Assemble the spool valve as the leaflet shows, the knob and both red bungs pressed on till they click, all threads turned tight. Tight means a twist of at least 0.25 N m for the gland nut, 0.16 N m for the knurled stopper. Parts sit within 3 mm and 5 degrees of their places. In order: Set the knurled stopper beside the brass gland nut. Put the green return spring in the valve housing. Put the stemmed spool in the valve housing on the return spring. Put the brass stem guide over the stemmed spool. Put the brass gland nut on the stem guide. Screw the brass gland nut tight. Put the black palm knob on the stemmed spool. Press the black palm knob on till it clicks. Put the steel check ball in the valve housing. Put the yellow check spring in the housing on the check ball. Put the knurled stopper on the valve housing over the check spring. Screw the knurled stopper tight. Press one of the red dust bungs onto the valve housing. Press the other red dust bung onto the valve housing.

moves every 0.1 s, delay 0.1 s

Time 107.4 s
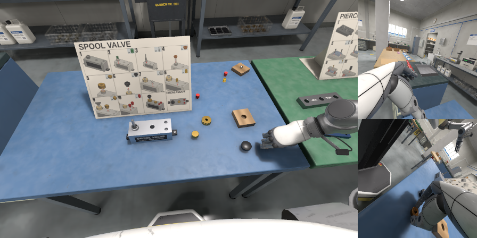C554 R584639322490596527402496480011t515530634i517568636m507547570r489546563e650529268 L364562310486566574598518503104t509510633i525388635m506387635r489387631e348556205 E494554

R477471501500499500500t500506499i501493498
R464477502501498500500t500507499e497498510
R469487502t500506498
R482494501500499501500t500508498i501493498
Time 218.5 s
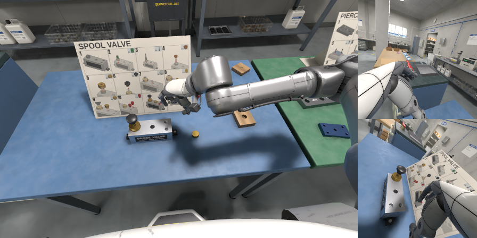C554 R496616347500600507414496551039t513513628i516589630m507547580r489543571e607566328 L364562309486566574598518503104t509510633i525388635m506387635r489387631e348557205 E494554

Rt497482505i500520503
Rt497484502i500511501
Ri501508499
Rt499495499
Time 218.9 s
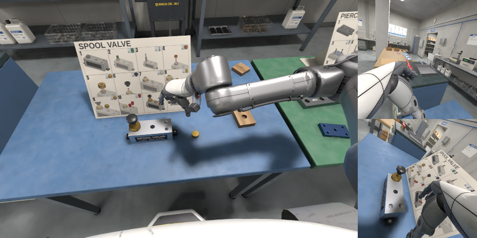C554 R496616347500600507414496551071t509492633i516611634m507547580r489543571e608566328 L364562309486566574598518503104t509510633i525388635m506387635r489387631e348557205 E494554

hold
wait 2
R514501505502499500500t500502500i500495501
R527502512503497499500t501507501i500491501
R537503518503496499500t502510501i500489501e531483482
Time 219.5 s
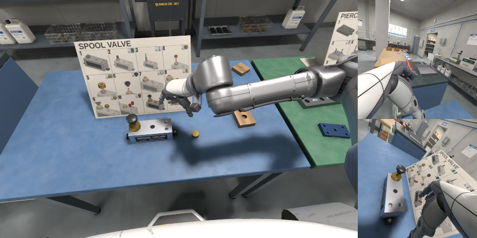C554 R500617349500600509413496550070t509492633i516609635m507547580r489543571e613565325 L364562309486566574598517503104t509510633i525388635m506387635r489387631e349557205 E494554

R543504521504496499500t502511500i500490500e531482479
R545504523504496499500t502511500i500490500e529481478
R543505524504495498500t502510500i500489500
R540504528504495498500t502510500i500489500
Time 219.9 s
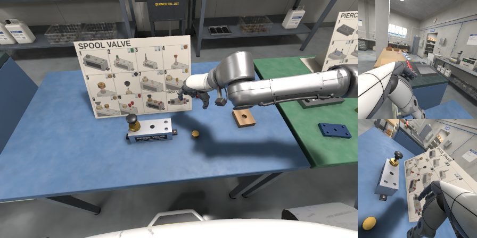C554 R518618359501599515410495543049t511505634i516595635m507547580r489543571e626556316 L364562310486566574598518503104t509510633i525388635m506387635r489387631e348557205 E494554

R538504531504495498500t502511500i500489500
R535505534504495499500t502511500i500494500
R532505538505496499500i500495500
R528504540505496498500t500501500i500496500
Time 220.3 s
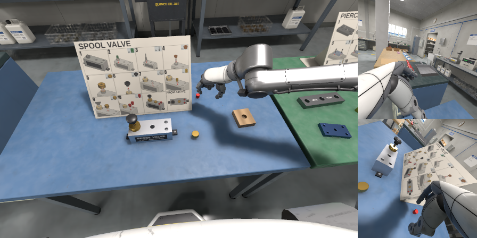C554 R534621374502598521407494536031t513518634i516584635m507547580r489543571e630549312 L364562310486566574598518503104t509510633i525388635m506387635r489387631e348557205 E494554

R526504541504495498500t500500501
R525504542504495498500t500501500
R525504541505496498500t500499500i500499500
R525504541505496498500t500505499i500494499m500500499r500500499
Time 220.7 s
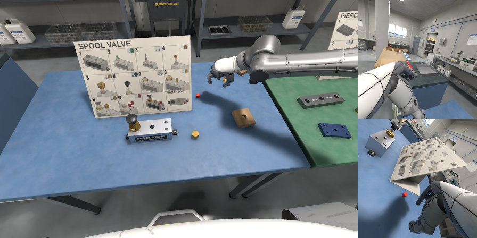C554 R545623393503596527404495528028t513520634i516580635m507547580r489543571e626544316 L364562309486566574598518503104t509510633i525388635m506387635r489387631e348557205 E494554

R525504541505495498500t500501500i499500500m500500501r500500501
R524508539504495498500t500504500i500498500m500501500r500501500
R521512535504496498500t500500501i500503500m500500501r500500501
R514514523503497498500
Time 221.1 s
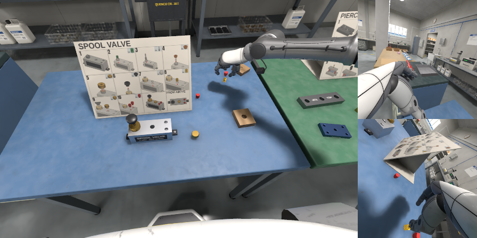C554 R556627411502594533402495521024t514522634i516578635m507547580r489544571e620550321 L364562309486566574598518503104t509510633i525388635m506387635r489387631e348557205 E494554

R507512510502498499500t500499500i500502500
R503506503
R501502499
hold
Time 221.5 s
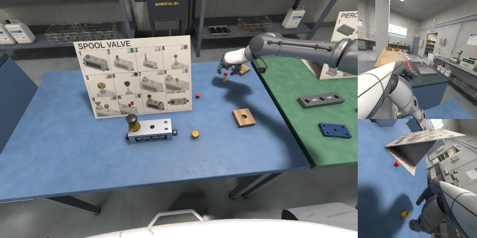C554 R559631416502594535402496519026t514521634i516580635m507547580r489543572e618554322 L364562309486566574598518503104t509510633i525388635m506387635r489387631e348557204 E494554

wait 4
R500499499
hold
hold
hold
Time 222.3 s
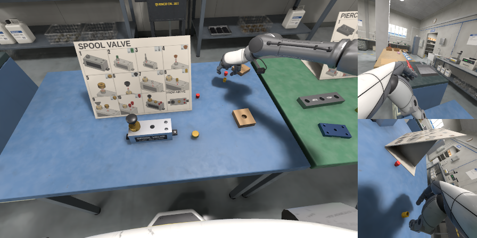C554 R558631416503593535402496519026t514521634i516580635m507547580r489543572e618554322 L364562309486566574598518503104t509510633i525388635m506387635r489387631e348557204 E494554

R501508499t501504500i500497500
R501517498t501505500i500496500e495508503
R501518498t501505500i500496500
R501514499t501504500i500496500
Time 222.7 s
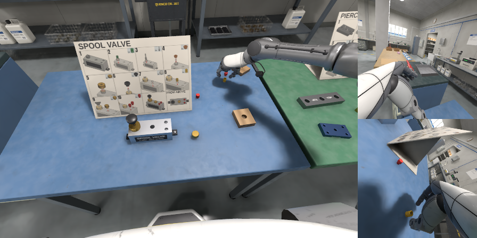C554 R559637416503593535402496519020t514526634i516577635m507547580r489543572e617556323 L364562309486566574598518503104t509510633i525388635m506387635r489387631e348557204 E494554

R500508499t501504500i500496500
Ri500496500
R501499498t501504500i500496500
Rt501504500i500496500
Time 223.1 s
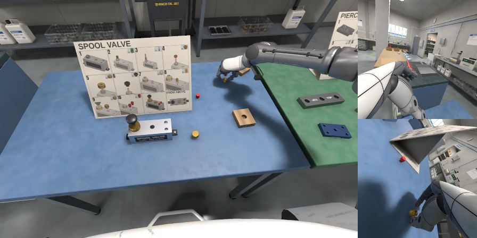C554 R559639416503593535402496519014t515530634i517573635m507547580r489543572e617558323 L364562309486566574598518503104t509510633i525388635m506387635r489387631e348557204 E494554

Ri500496500
Rt501503500i500496500
Rt501504500i500496500
Ri500496500
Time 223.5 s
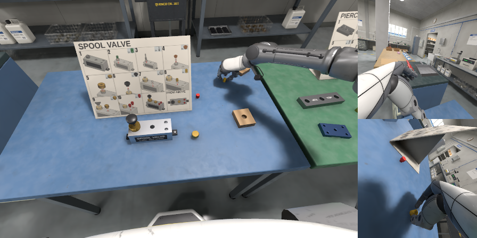C554 R559639416503593535402496519007t516534634i517568635m507547580r489543572e617558323 L364562309486566574598518503104t509510633i525388635m506387635r489387631e348557204 E494554

Rt500504500i500496500
Rt500504500i500495500
Ri501495500
Rt500502499i500497499m500500499
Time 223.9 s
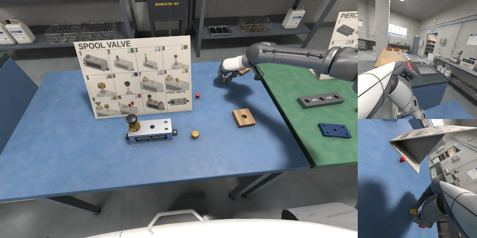C554 R559639416503593535402496519002t516537635i517565636m507547580r489543572e617558323 L364562309486566574598518503104t509510633i525388635m506387635r489387631e348557204 E494554

Rt500507497i501493497m500500497r500500498
Rt501511496i502490496m500500496r500500497
Rt501511497r500500497
Rt501511497m500500497r500500497
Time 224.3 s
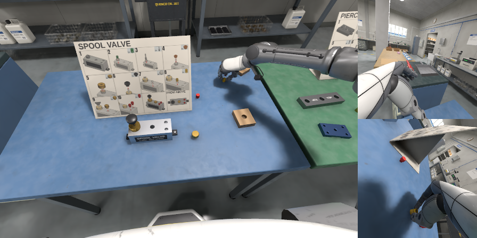C554 R559639416503593535402496519001t516538634i518564635m507547577r489543569e617558323 L364562309486566574598518503104t509510633i525388635m506387635r489387631e348557204 E494554

R500496499t501510497i501490497m500500497r500500497
R499484497501499500500t501510497m500500497r500500497
R496473492501498500500t501510497m500500497r500500497
R486474477500494500500
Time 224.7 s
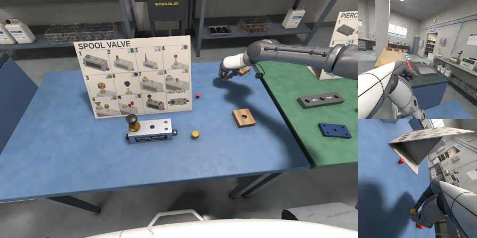C554 R558633414502593536402496517001t516538634i517564635m507547573r489543565e619554322 L364562309486566574598518503104t509510633i525388635m506387635r489387631e348557204 E494554

R477481464499490500500t501510497m500500497r500501497e510482493
R473488458500489500500
R472492457500488500500t501510497m500500497r500501497
R471493456499487500500
